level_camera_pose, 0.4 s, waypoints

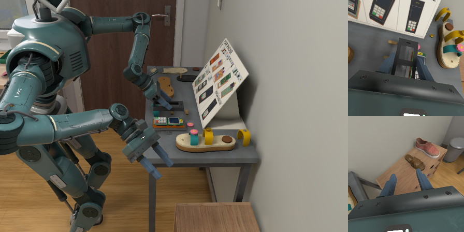R -3 604 641, 70 57 -43, -53 0 -85, 53. L 7 660 1115, 73 69 4, 5 0 -100, 57. Base. Camera 749, 3 55 84, 100 -5 0
R499651410570557457447500415053 L502665529573569504505500400057 B500500500

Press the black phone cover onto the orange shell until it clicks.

R499651410570557457447501415053 L502666520573569504505500400054
